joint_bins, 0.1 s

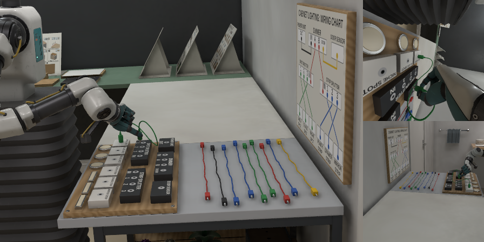R joints -5 50 127 94 -61 -112, 411 -195 917, 71 35 -61, -44 90 0, 3, tips 17 33 124, 16 58 126, 7 45 63, -10 43 57, -22 41 51. Torso joints 345. Base. Camera 602 -1778 1363, -3 97 -25, 100 2 -6

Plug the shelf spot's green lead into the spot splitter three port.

127 125 126 127 127 126 0 128 128 128 128 128 128 128 128 128 128 128 128 128 128 128 128 128 128 128
